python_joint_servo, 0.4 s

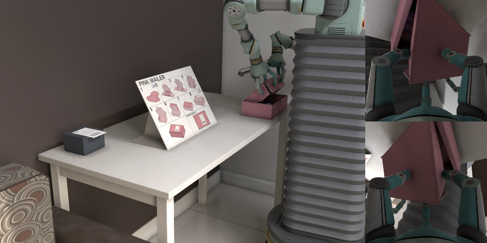R joints 11 40 -22 123 108 -116 -119, 325 -180 911, -8 48 -87, -93 -35 -11, 72, tips 0 -44 147, 38 22 147, -38 22 147. L joints 94 9 -137 110 -96 19 52, 343 -43 912, -19 -45 -88, 82 -56 11, 72, tips 0 44 146, 37 -22 146, -39 -22 147. Torso joints 493. Base. Camera -150 1988 1373, 40 -87 -30, -91 -42 0
right.servo_j([0.183, 0.705, -0.384, 2.146, 1.888, -2.023, -2.082])
right.gripper.move(0.072)
right.move_thumb(0.000, -0.044, 0.147)
right.move_index(0.038, 0.022, 0.147)
right.move_middle(-0.038, 0.022, 0.147)
left.servo_j([1.641, 0.165, -2.397, 1.915, -1.682, 0.339, 0.906])
left.gripper.move(0.072)
left.move_thumb(0.000, 0.044, 0.146)
left.move_index(0.037, -0.022, 0.146)
left.move_middle(-0.039, -0.022, 0.147)
torso.move(0.493)
base.move(0.000, 0.000, 0.000)

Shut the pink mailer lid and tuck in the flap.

right.servo_j([0.276, 0.806, -0.408, 2.236, 1.960, -2.035, -1.871])
right.gripper.move(0.070)
right.move_index(0.035, 0.021, 0.147)
right.move_middle(-0.039, 0.022, 0.147)
left.servo_j([1.679, 0.087, -2.403, 1.939, -1.850, 0.456, 1.086])
left.gripper.move(0.057)
left.move_index(0.034, -0.021, 0.146)
left.move_middle(-0.035, -0.021, 0.146)
